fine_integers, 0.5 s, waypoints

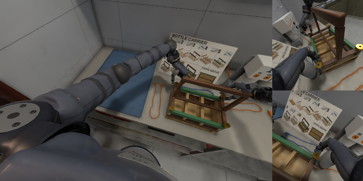R 613 -297 137, -4 27 -96, 99 14 0, 23, tips 15 27 125, 24 66 126, 6 64 125, -10 42 56, -22 42 51. L 592 -29 139, -27 -2 -96, -10 99 1, 24, tips 14 -27 124, 24 -66 126, 6 -66 126, -10 -42 56, -22 -42 51. Base. Head 25 55. Camera 116 29 642, 52 24 -82, 42 -91 0
61337,-29696,13651,-19159,-22060,-2679,2306,1451,2691,12496,2412,6561,12635,595,6433,12482,-1001,4177,5625,-2192,4203,5074,59207,-2935,13852,1500,-28602,116,2388,1436,-2736,12417,2414,-6603,12552,634,-6645,12591,-1017,-4153,5632,-2194,-4185,5110,0,0,0,4286,9612

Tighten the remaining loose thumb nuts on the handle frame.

61446,-29650,13555,-8468,-27473,-1193,3098,1445,2394,12397,2411,6942,12602,595,6933,12482,-999,4065,6401,-2178,3994,5655,59029,-2862,13810,12828,-25848,1745,3020,1521,-2416,12418,2414,-6903,12552,634,-6947,12586,-1011,-4006,6429,-2199,-4078,5461,-4,-1,-2,4311,9588
